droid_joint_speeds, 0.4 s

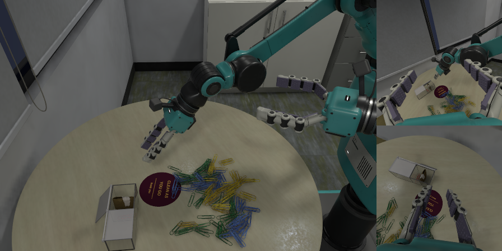R joints -22 50 118 -8 52 13, 800 108 145, 61 13 -78, 20 -98 -1, 40. L joints 27 -4 132 84 57 92, 532 196 380, 86 -50 -8, -50 -87 -1, 116. Torso joints 74. Camera 693 663 703, 0 -76 -65, -100 1 -1

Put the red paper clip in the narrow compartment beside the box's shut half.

[0.02, -0.04, 0.01, 0.02, 0.00, -0.03, 0.65, 0.00, 0.00, 0.00, 0.00, 0.00, 0.00, 0.00, 0.000]
